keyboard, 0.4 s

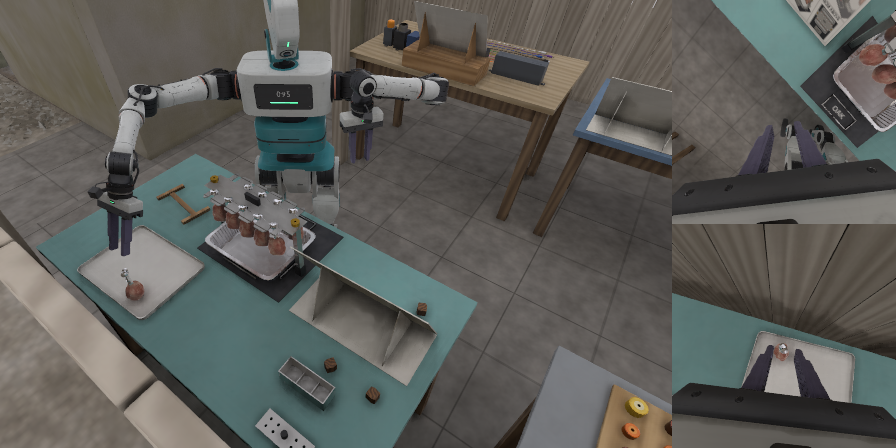R -644 881 795, -21 90 -39, -88 0 47, 39. L 75 790 1121, 0 100 0, -95 0 -30, 38. Base. Camera 1091, 0 70 71, 100 1 0

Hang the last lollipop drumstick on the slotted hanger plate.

R> a3 f35 s3 k1 j1
